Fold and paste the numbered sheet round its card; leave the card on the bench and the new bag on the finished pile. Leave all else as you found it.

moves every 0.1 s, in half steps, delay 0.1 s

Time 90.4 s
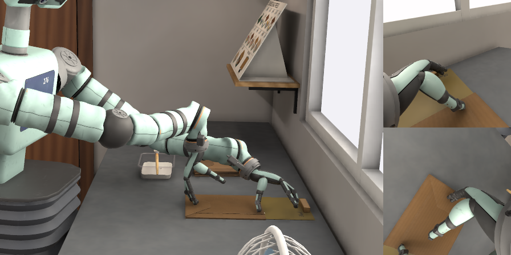C513 R515639656565574484428567518080t513489603i518589604m503590605e456586608 L560645647514579441402520504081t514507603i518411604m503410605e466611708

hold
hold
hold
Rm500512497
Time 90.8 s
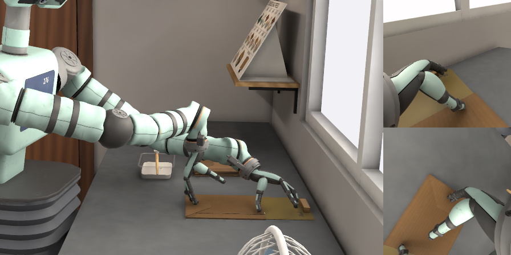C513 R515639656565574484428567518080t513489603i518589604m503590605e456586608 L560645647514579441402520504081t514507603i518411604m503410605e466611708

hold
hold
hold
hold
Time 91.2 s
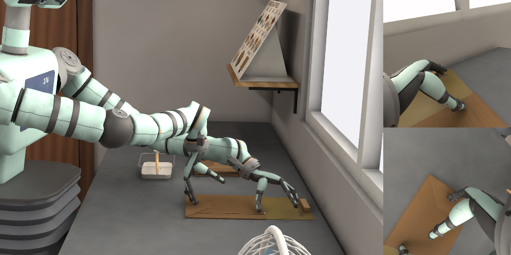C513 R515639656565574484428567518080t513489603i518589604m504590605e456586608 L560645647514579441402520504081t514508603i518411604m503410605e466611708

hold
hold
hold
hold
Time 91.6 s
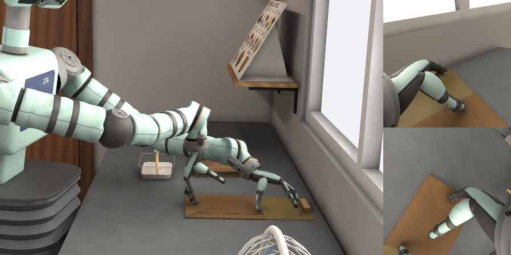C513 R515639656565574484428567518080t513489603i518589604m504590605e456586608 L560645647514579441402520504081t514507603i518411604m503410605e466611708

hold
hold
hold
hold
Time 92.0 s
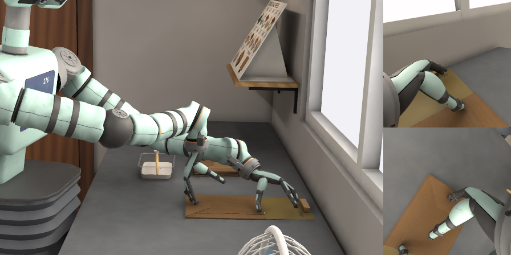C513 R515639656565574484428567518080t513489603i518589604m504590605e456586608 L560645647514579441402520504081t514507603i518411604m503410605e466611708

Rm499512497
hold
hold
hold
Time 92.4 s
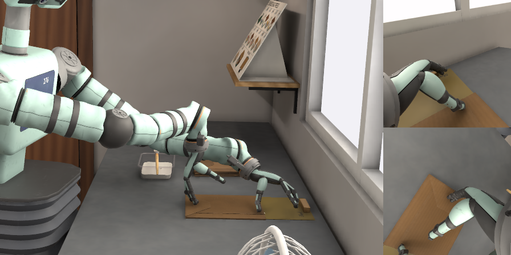C513 R515639656565574484428567518080t513489603i518589604m503590605e456586608 L560645647514579441402520504081t514507603i518411604m503410605e466611708

hold
hold
hold
hold
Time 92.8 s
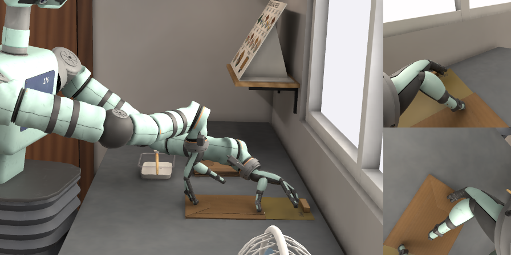C513 R515639656565574484428567518080t513489603i518589604m503590605e456586608 L560645647514579441402520504081t514507603i518411604m503410605e466611708

hold
hold
hold
hold
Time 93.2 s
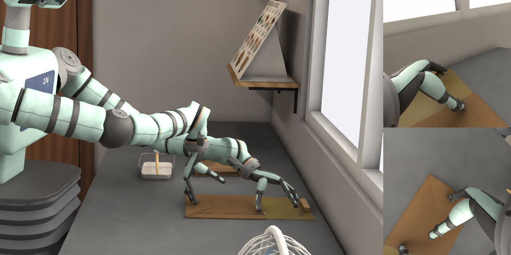C513 R515639656565574484428567518080t513489603i518589604m503590605e456586608 L560645647514579441402520504081t514507603i518411604m503410605e466611708

hold
hold
hold
hold
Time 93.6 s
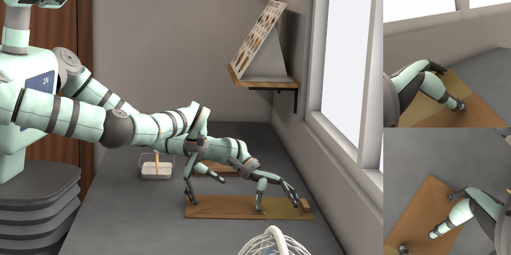C513 R515639656565574484428567518080t513489603i518589604m503590605e456586608 L560645647514579441402520504081t514507603i518411604m503410605e466611708

Rm500512497
hold
hold
hold
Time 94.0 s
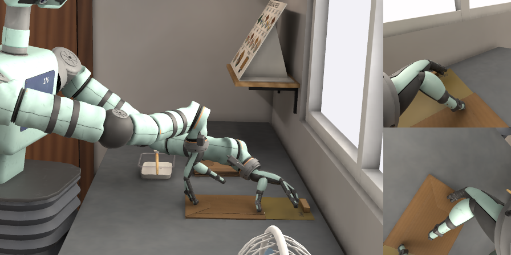C513 R515639656565574484428567518080t513489603i518589604m503590605e456586608 L560645647514579441402520504081t514507603i518411604m503410605e466611708

Lt495498500
hold
hold
hold
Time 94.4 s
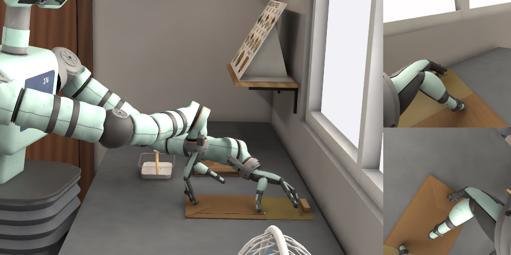C513 R515639656565574484428567518080t513489603i518589604m504590605e456586608 L560645647514579441402520504081t514508603i518411604m503410605e466611708

hold
hold
hold
hold
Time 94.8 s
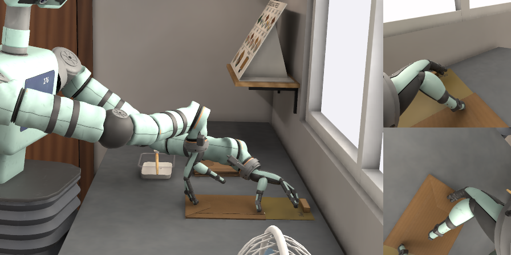C513 R515639656565574484428567518080t513489603i518589604m504590605e456586608 L560645647514579441402520504081t514508603i518411604m503410605e466611708

hold
hold
hold
Rm499512497
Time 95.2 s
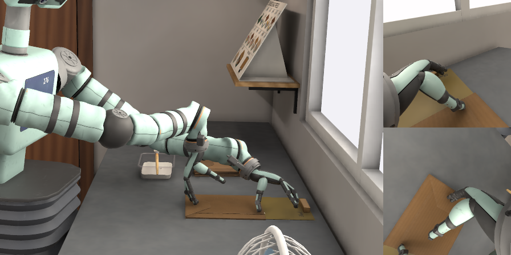C513 R515639656565574484428567518080t513489603i518589604m504590605e456586608 L560645647514579441402520504081t514508603i518411604m503410605e466611708

hold
hold
hold
hold
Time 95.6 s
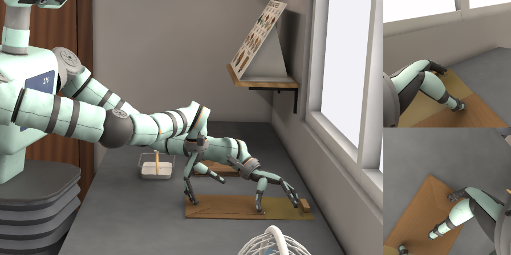C513 R515639656565574484428567518080t513489603i518589604m503590605e456586608 L560645647514579441402520504081t514508603i518411604m503410605e466611708

hold
hold
hold
hold
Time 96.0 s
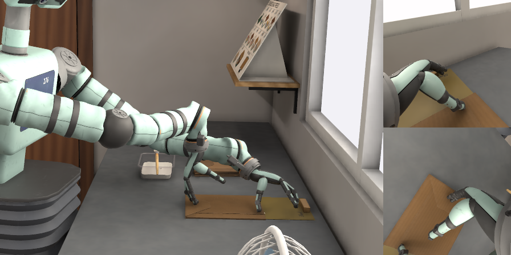C513 R515639656565574484428567518080t513489603i518589604m503590605e456586608 L560645647514579441402520504081t514508603i518411604m503410605e466611708

hold
hold
hold
Rm500512497
